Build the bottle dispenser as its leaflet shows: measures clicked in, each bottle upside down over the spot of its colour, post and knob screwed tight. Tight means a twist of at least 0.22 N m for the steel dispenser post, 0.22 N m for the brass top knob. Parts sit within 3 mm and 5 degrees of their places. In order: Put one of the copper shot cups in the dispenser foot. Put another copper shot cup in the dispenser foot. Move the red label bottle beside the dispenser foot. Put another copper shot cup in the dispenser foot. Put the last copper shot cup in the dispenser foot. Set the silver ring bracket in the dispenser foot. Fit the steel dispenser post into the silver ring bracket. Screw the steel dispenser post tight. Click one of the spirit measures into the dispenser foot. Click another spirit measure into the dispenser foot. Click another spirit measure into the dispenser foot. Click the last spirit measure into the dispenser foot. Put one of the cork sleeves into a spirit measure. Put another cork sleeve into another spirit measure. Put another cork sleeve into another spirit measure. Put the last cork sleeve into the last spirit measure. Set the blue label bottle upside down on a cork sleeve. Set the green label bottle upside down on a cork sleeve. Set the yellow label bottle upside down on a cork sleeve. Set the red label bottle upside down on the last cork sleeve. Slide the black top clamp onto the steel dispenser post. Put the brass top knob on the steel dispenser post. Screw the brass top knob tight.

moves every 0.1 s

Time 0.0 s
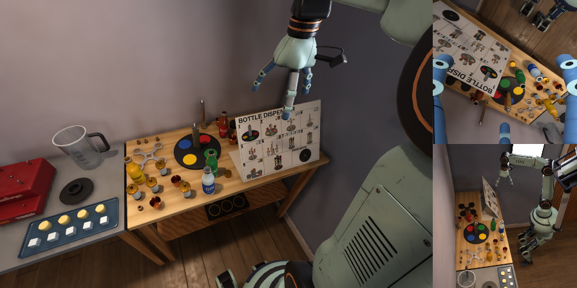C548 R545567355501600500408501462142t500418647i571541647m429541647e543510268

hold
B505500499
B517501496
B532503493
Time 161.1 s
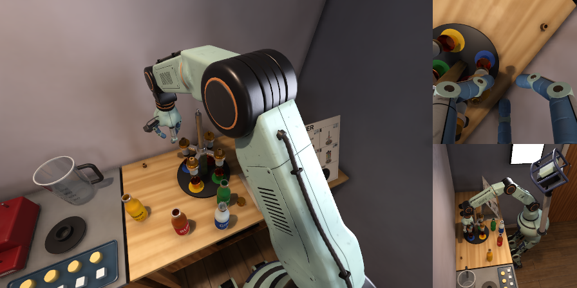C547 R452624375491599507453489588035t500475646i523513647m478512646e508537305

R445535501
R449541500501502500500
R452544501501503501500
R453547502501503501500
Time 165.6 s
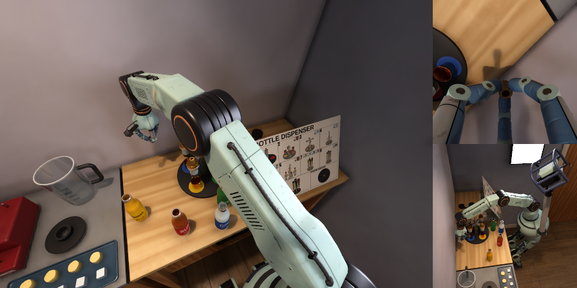C548 R433629381489599508439487578013t500487646i512507646m486508645e496553312

R535444507500488500500
R538449507500488500500
R544454507499488499500
R550461507499488499500
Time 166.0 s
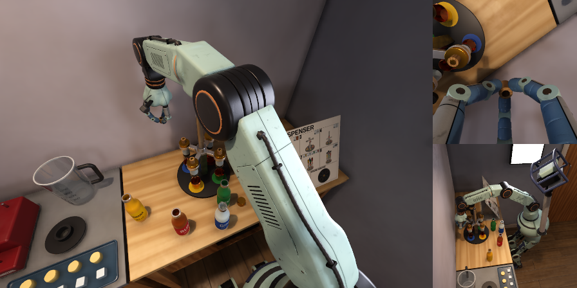C548 R450606384488599506426488566013t500487646i512507646m486508645e508541310

R556475507500488499500
R561486506500489499500
R562492503499491500500
R560496500499493499500
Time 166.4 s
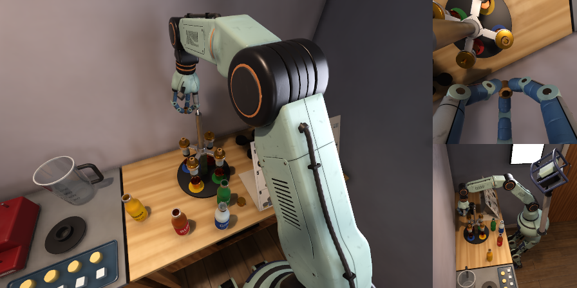C548 R476599386488599503416488553013t500487646i512507646m486508645e521531306

R548506498500496499500
R533519497
R520537497
R513550498
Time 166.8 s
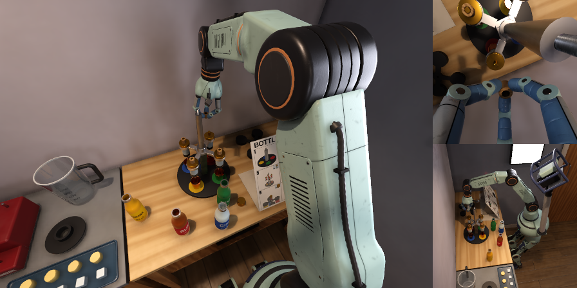C547 R492607385488599503414488550013t500487646i512507646m486508645e528527303

R506544499
R502528500
R500513500
R500504500
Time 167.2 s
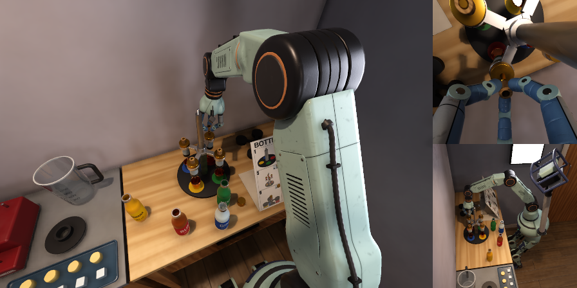C548 R494620384488599503414488550013t500487646i512507646m486508645e528529305

R500500500
hold
R500500500
R500502499498500499500i484491490
R500504499496500498500
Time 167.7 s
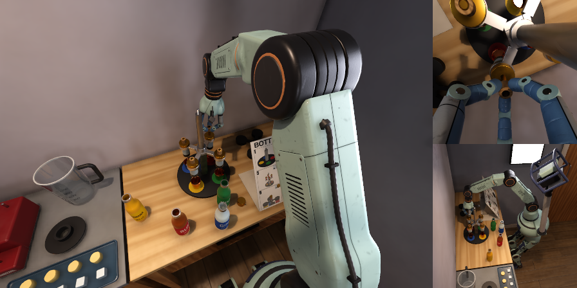C547 R494621384489599501414490550013t500487646i512506646m486508645e527529306

R499505499
R499504500498500499500
R500503500499500500500
hold
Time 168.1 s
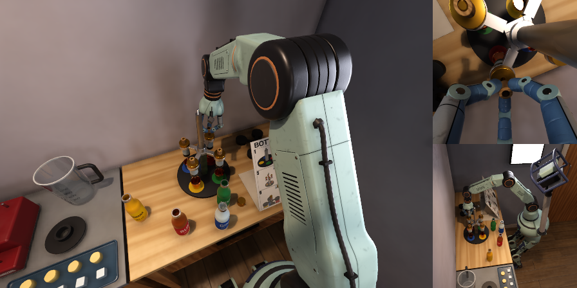C548 R493623384490600498414492550013t500487646i512506646m486508645e527531308

R500502500
hold
hold
hold
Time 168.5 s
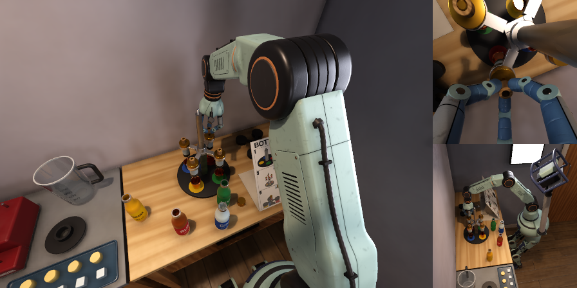C548 R493623384490599498414492550013t500487646i512506646m486508645e527531308

R500506500
R500511500
R500511500
R500508500
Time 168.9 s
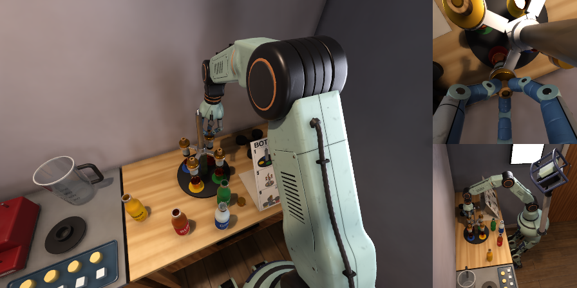C548 R493627384490599498414492550013t500487646i512506646m486508645e526532309

hold
R500502500
R500501500
hold
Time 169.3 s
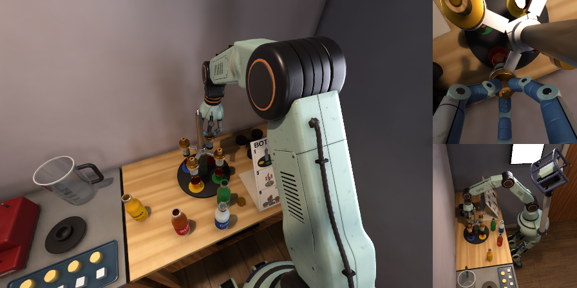C548 R493627384490599499414492550013t500487646i512506646m486508645e526532309

Rt500495499i502501499m497502499
Ri503502499
Rt500488504i503502500m496502500
Rt500488503i503503499m496502499
